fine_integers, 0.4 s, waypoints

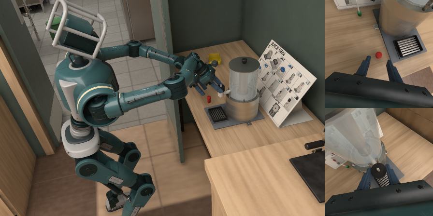R 645 -139 188, 53 -39 -75, -59 -81 0, 38. L 625 16 81, 44 -35 -83, -63 -78 0, 45. Base. Camera 23 -1208 1080, 21 75 -63, 93 -36 -12
64470,-13871,18816,26146,-8523,9844,3809,62503,1590,8149,26694,-9516,8186,4538,0,0,0

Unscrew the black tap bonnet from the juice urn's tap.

64410,-13745,18746,30043,3007,11102,0,62549,1578,8108,26702,-9512,8176,4538,13,-14,1
